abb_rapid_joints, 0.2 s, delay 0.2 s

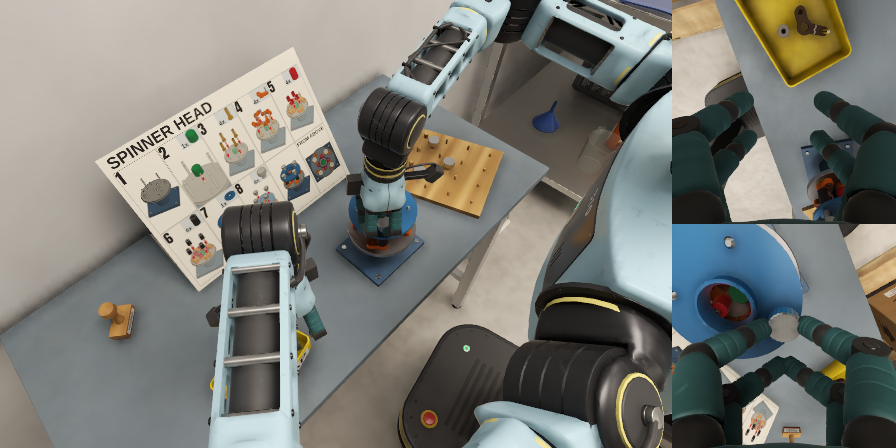R joints 100 10 -94 101 96 -82 -45, 381 61 159, 5 6 -100, -71 70 1, 17, tips 17 -16 129, 19 17 130, -19 4 127, -19 -4 127. L joints 128 72 -122 125 -79 87 25, 386 275 175, 0 0 -100, 91 -42 0, 46, tips 19 31 131, 19 -31 131, -19 -32 131, -19 31 131. Torso joints 664. Base. Camera 184 406 739, 36 -44 -82, -82 -57 -5
T_ROB_R: MoveAbsJ [100.2,10.2,-94.3,101.3,96.3,-82.2,-44.5], vmax, fine, tool0;
T_ROB_R: g_MoveTo 16.6;
T_ROB_R: Set_thumb [17.1,-16.1,129.1];
T_ROB_R: Set_index [18.6,16.7,130.2];
T_ROB_R: Set_middle [-18.6,4.4,126.9];
T_ROB_R: Set_ring [-18.6,-4.2,126.7];
T_ROB_L: MoveAbsJ [128.1,71.7,-122.4,125.2,-78.6,86.7,25.2], vmax, fine, tool0;
T_ROB_L: g_MoveTo 46.0;
T_ROB_L: Set_thumb [19.1,30.8,130.8];
T_ROB_L: Set_index [18.6,-31.5,131.1];
T_ROB_L: Set_middle [-18.6,-31.6,131.2];
T_ROB_L: Set_ring [-18.6,31.5,131.3];
Set_torso [663.6];
Set_base [0.0,0.0,0.0];

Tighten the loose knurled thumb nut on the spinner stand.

T_ROB_R: MoveAbsJ [103.8,10.0,-97.5,101.5,98.1,-83.9,20.6], vmax, fine, tool0;
T_ROB_R: g_MoveTo 1.9;
T_ROB_R: Set_thumb [18.8,24.1,98.4];
T_ROB_R: Set_index [18.6,-35.3,75.4];
T_ROB_R: Set_middle [-18.6,-37.1,78.3];
T_ROB_R: Set_ring [-18.6,36.2,78.2];
T_ROB_L: MoveAbsJ [128.0,71.8,-122.5,125.2,-78.8,86.6,25.2], vmax, fine, tool0;
T_ROB_L: g_MoveTo 45.7;
T_ROB_L: Set_thumb [19.1,30.6,130.4];
T_ROB_L: Set_index [18.6,-31.6,131.1];
T_ROB_L: Set_middle [-18.6,-31.9,130.7];
T_ROB_L: Set_ring [-18.6,32.0,131.4];
